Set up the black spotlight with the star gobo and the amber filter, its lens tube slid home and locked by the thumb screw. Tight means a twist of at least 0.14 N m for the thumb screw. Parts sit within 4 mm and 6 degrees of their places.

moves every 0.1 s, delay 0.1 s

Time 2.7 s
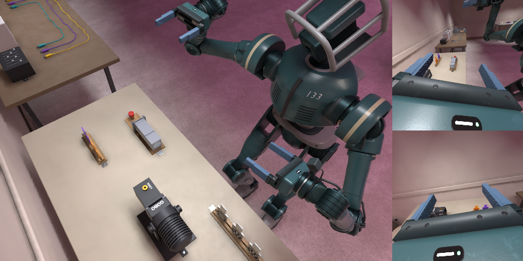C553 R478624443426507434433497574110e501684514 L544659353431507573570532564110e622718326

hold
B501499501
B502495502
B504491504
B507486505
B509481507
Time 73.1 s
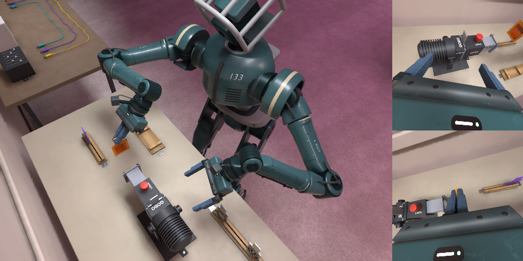C553 R433691382442568455439500579003e418669464 L495696340420557481477500597109e605701348

R514500477e509489475
R517500472e512485472 Le502497500
R516502474 Le500501500
R513505480
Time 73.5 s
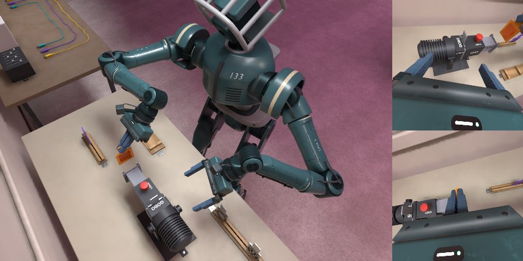C553 R439692371442568456439500579003e422665453 L495696340420557481476500597109e605701348

R507506488
R503509496
R501513499
R500517500
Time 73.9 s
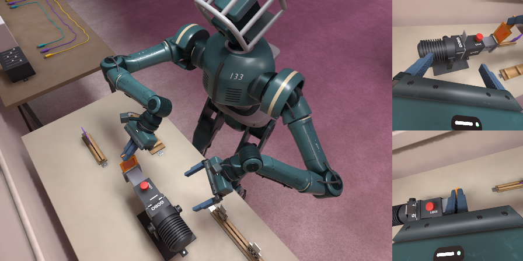C553 R441695368442568455439500579003e424666450 L495696340420558481477500597109e605701348

R500522500
R500525500
R499524500
R499520500
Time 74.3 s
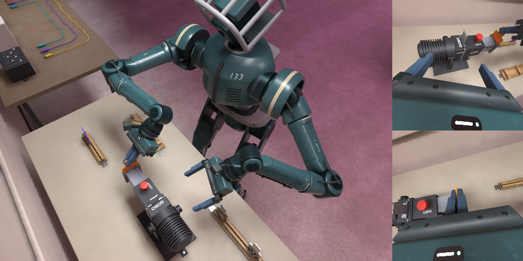C553 R441706368442568455439500579003e424672450 L495696340420558481477500597109e605701348

R500514500
R500508500
R500503500
hold
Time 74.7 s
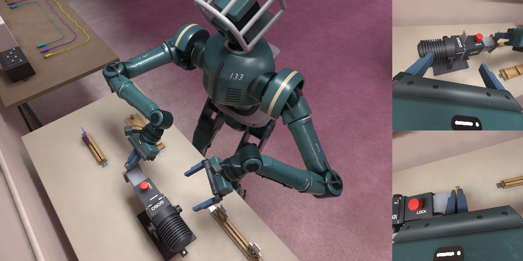C553 R441709368442568455439500579003e424675451 L495696340420557481477500597109e605701348

R500501500500500500500
hold
R500501500500500500521
hold
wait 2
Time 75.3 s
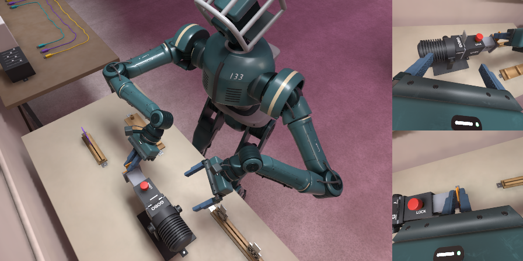C553 R441710368442568455439500579021e424675451 L495696340420558481477500597109e605701348

hold
hold
R500499500500500500536
R503495502
R506490506
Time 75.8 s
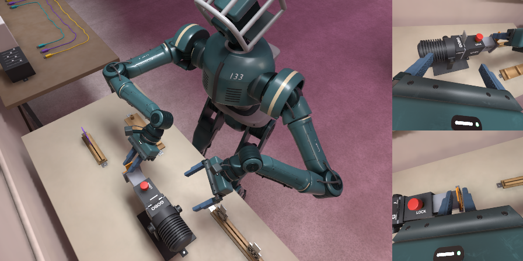C553 R441710368442568455439500579028e424675451 L495696340420557481477500597109e605701348

R511482511e498486501
R515477516499499501540e498473500
R517476522498499503540e498466503
R517477526498499503540e498465506
